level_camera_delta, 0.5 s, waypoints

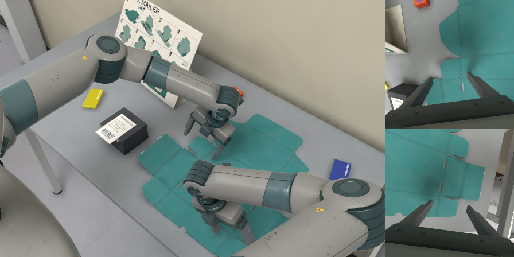R 101 980 468, 34 94 -10, 74 -33 -59, 108. L 15 983 798, -26 94 21, 74 33 -59, 108. Base. Camera 1038, -1 75 66, 100 1 0

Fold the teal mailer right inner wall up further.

R629491516519502545498 L495500388477500473497 B500500500
